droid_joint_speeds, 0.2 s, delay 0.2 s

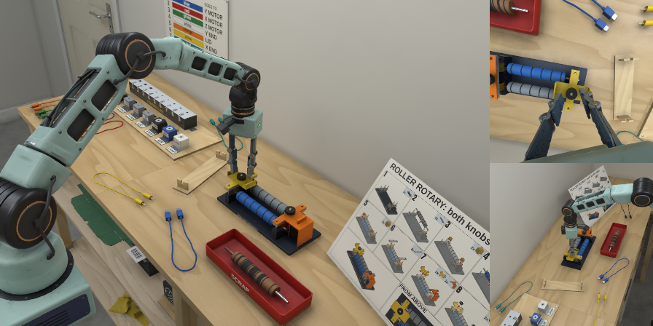R joints -22 55 -19 66 18 61 155, 649 124 114, 1 0 -100, -45 89 0, 39. Torso joints 436. Base. Camera -72 -739 888, 54 63 -56, 77 -64 2

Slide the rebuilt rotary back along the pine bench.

[0.40, -0.27, 0.31, 0.56, -0.36, -0.75, -1.78, 0.73, 0.000, 0.000, 0.000, 0.00]
